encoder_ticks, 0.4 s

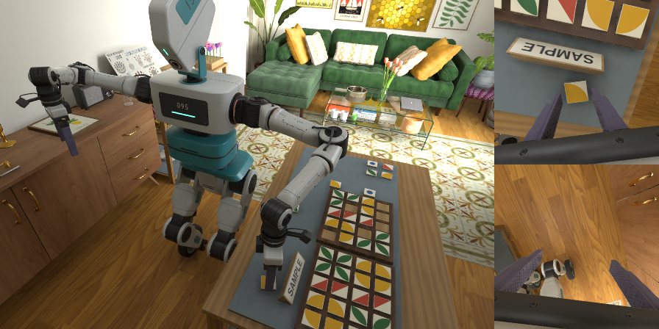R joints 126 81 -105 116 -76 106 -119, 350 -390 240, 0 0 -100, -42 -91 0, 128. L joints 96 74 -110 93 -89 76 130, 435 459 51, 0 0 -100, 93 36 0, 55. Torso joints 274. Base. Camera 951 597 818, -76 -32 -57, -40 91 2
3480,2972,849,3369,1185,3250,695,128,3140,2890,800,3107,1036,2913,3525,55,274,0,0,2048

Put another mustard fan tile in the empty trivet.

3480,2972,849,3368,1186,3250,695,128,3125,2887,797,3104,1033,2895,3525,55,274,0,0,2048
